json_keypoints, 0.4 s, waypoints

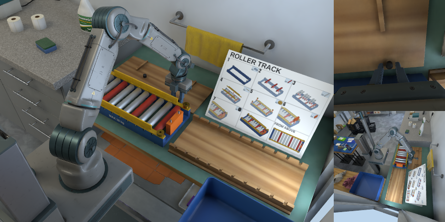R 589 -46 31, 1 0 -100, -1 -100 0, 29. Base. Camera -247 -539 912, 59 39 -70, 56 -83 1
{"arm": {"points": [588.8, -46.0, 151.5, 589.7, -21.0, 31.5, 589.2, -70.3, 31.4]}, "base": [0.0, 0.0, 0.000]}

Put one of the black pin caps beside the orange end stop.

{"arm": {"points": [588.9, -46.6, 143.8, 589.6, -21.4, 23.9, 589.1, -70.7, 23.7]}, "base": [0.2, 0.0, -0.001]}
